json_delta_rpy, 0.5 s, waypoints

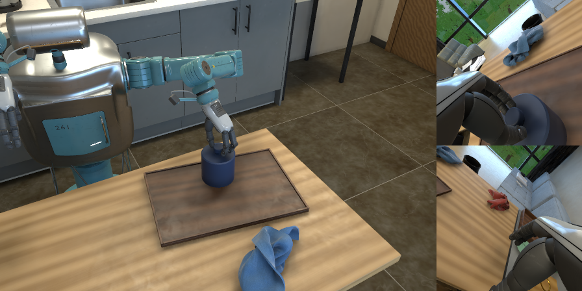R 459 -111 249, 0 0 -100, 100 0 0, 96, tips 15 -12 123, 21 106 124, 4 106 125. L 528 397 123, 0 -1 -100, -87 -48 1, 32, tips 15 -22 125, 20 -70 126, 4 -68 126. Base. Camera 1355 116 823, -74 25 -62, 31 95 1

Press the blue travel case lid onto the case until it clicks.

{"right": {"position": {"x": 0.1, "y": -0.1, "z": -0.1}}, "left": {"position": {"x": -13.8, "y": -7.6, "z": 44.1}, "grip": 0.73, "thumb": {"thumb_x": -0.1, "thumb_y": 17.5, "thumb_z": -0.9}, "index": {"index_x": 0.2, "index_y": -19.5, "index_z": -0.9}, "middle": {"middle_x": 0.0, "middle_y": -21.2, "middle_z": -0.9}}, "base": {"forward": 0.1, "left": 0.2, "turn_left": 0.0}}
